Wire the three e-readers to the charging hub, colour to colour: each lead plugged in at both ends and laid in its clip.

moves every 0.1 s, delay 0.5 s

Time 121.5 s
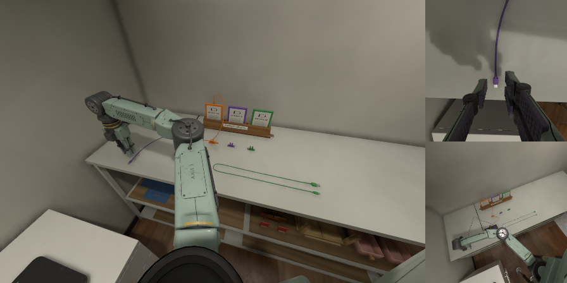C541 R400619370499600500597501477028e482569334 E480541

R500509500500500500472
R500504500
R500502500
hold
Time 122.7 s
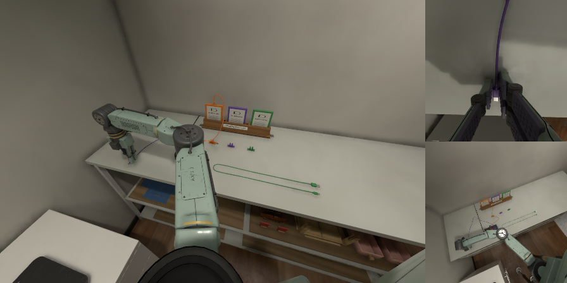C541 R399631370500600500597500477011e482575334 E480541

R549454477509498497500e549467493
R552454476509499496500e549469489
R553456475508499496500e548470485
R554458474508499496500
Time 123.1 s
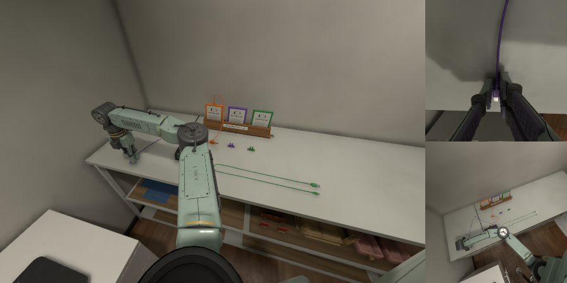C541 R404627368501600503598500478010e488573335 E480541

R554461473508500496500
R556462473509501496500
R556464473508501496500e547477470
R558465473508501495500
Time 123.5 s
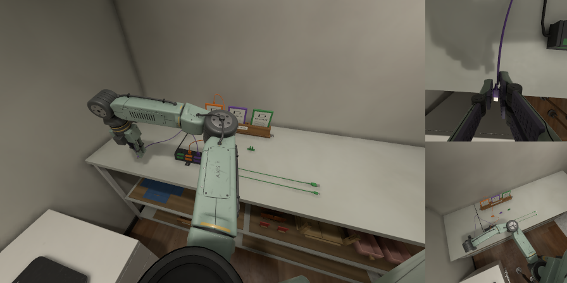C541 R423608359504599516598500480010e508561332 E480541

R559466472508502495500
R560468473509503496500e548478451
R560470475508504495500e547478445
R563471474508504495500e545486441
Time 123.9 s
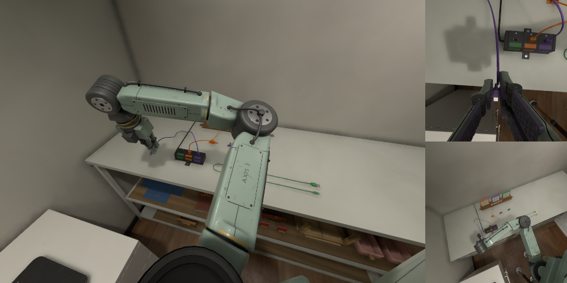C541 R445592348508595529598498480010e528550323 E480541

R564473476508505495500e544499442
R566474478508505494500e542502435
R567476481508505494500e537500421
R569478485508505494500e533503410
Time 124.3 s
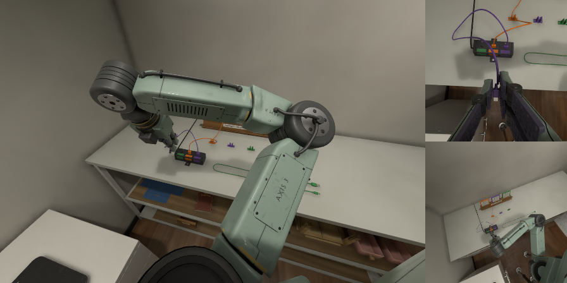C541 R469578337513590541597496478010e548543307 E480541

R569482492508505494500e525511414
R571486500508504494500e520527433
R566492514508503494500e514529450
R564497528508502493500e508522457
